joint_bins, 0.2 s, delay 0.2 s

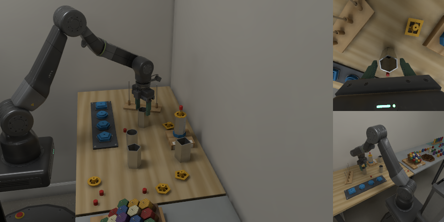R joints -23 44 76 0 61 -8, 592 157 888, -1 0 -100, 52 -85 0, 65. Torso joints 410. Base. Camera 391 -1177 1672, 20 84 -50, 98 -21 4

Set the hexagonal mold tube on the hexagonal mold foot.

128 129 129 128 127 128 82 128 128 128 128
